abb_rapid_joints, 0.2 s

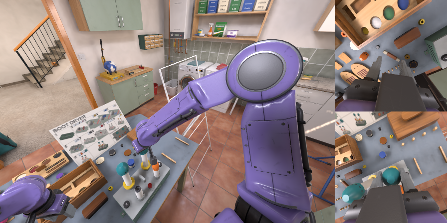R joints 154 10 26 122 -59 -29 73, 494 -116 253, 42 6 -90, 15 -99 0, 49. L joints 116 57 49 118 -63 -80 56, 437 241 153, 0 0 -100, -37 -93 0, 51. Torso joints 812. Base. Camera 124 -44 743, 69 -41 -59, -50 -86 0
T_ROB_R: MoveAbsJ [153.8,10.3,25.9,122.1,-58.9,-28.8,73.1], vmax, fine, tool0;
T_ROB_R: g_MoveTo 48.6;
T_ROB_L: MoveAbsJ [116.0,57.2,49.4,118.0,-62.9,-80.1,56.2], vmax, fine, tool0;
T_ROB_L: g_MoveTo 51.2;
Set_torso [811.8];
Set_base [0.0,0.0,0.0];

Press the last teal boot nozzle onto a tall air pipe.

T_ROB_R: MoveAbsJ [152.6,8.9,25.2,121.8,-60.2,-27.1,73.8], vmax, fine, tool0;
T_ROB_R: g_MoveTo 38.6;
T_ROB_L: MoveAbsJ [115.8,56.9,49.5,117.7,-62.7,-80.1,56.1], vmax, fine, tool0;
Set_base [-0.1,0.0,0.0];
